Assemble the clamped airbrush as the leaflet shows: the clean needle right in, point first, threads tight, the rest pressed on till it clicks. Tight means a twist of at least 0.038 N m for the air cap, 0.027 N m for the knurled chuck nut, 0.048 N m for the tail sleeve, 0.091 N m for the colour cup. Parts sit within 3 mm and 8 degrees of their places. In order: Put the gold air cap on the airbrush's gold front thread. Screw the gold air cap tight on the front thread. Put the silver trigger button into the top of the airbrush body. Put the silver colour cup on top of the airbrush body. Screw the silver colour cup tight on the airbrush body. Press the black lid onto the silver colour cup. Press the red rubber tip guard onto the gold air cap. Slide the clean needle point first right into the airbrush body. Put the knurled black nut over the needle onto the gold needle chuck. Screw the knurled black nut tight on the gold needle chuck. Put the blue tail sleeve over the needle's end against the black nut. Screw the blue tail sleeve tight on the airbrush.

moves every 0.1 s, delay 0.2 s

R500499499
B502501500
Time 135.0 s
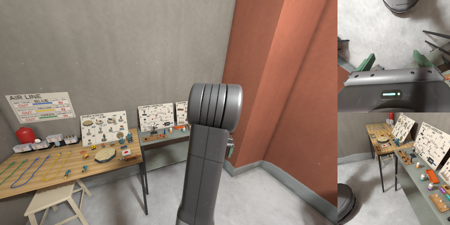C522 R572618380500600500402500522110e526520310 E513522

B508502498
B517504496
R499501502 B526506495
R499501502 B533508494
B540510492
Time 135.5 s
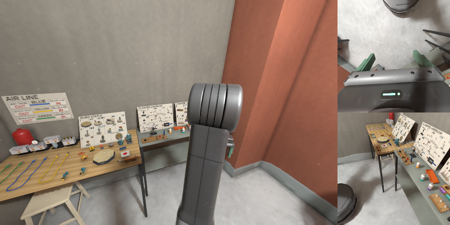C522 R572618380500600500402500522110e526520311 E513522

B547511490
B553512489
B557513489
B561515488
B564515487
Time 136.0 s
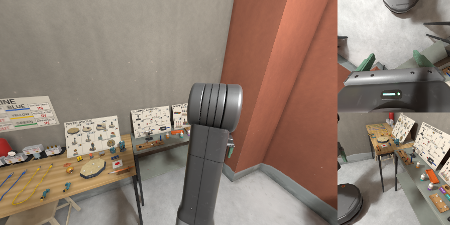C522 R572618380500600500402500522110e526520310 E513522

B567516486
B568516486
B567516486
B566515487
B564515487
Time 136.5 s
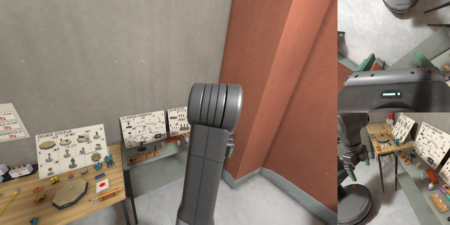C522 R572618380500600500402500522110e526520310 E513522

B560514488
B556513489
B551512490
B545511490
B538509492
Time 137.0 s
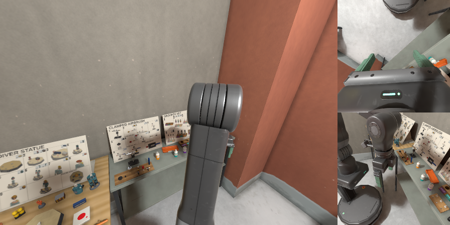C522 R572618380500600500402500522110e526520309 E513522

B531508494
B523506495
B515504497
B507501499
hold
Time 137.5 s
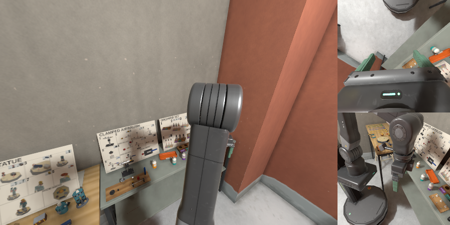C522 R571618380500600500402500522110e526520309 E513522

hold
hold
hold
E505505
E526523
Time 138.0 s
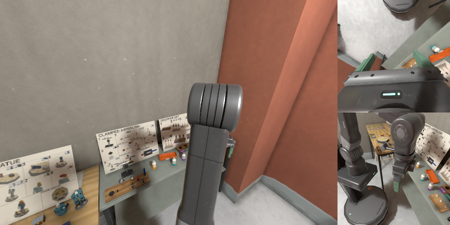C522 R572618380500600500402500522110e526520310 E513522

E555548
E577568
E581571
E562554
hold
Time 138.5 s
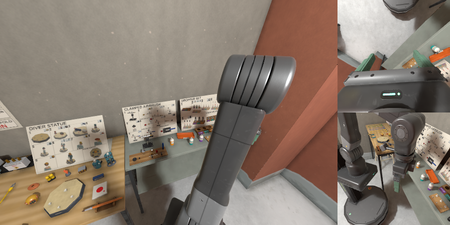C536 R611613357500600500412500548110e548514302 E529536

hold
hold
hold
hold
hold
R498499500
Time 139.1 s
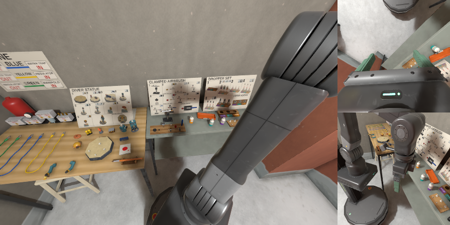C542 R626610344500600500419500558110e556512297 E536542

R494500501500499500500
R489502503500498500500
R481503507500497500500
R473505510500495500500
R464506514500493500500
R456508517500492500500
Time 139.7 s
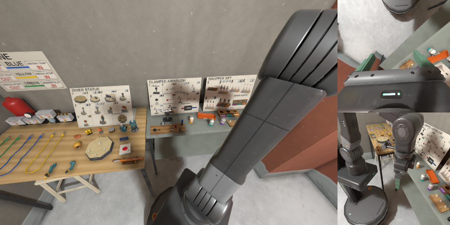C542 R618612347500600500416500554110e553511296 E536542

R449509520500491500500
R445510522501491500500
R444511522501490501500
R443511522500490501500
R443511523500490500500
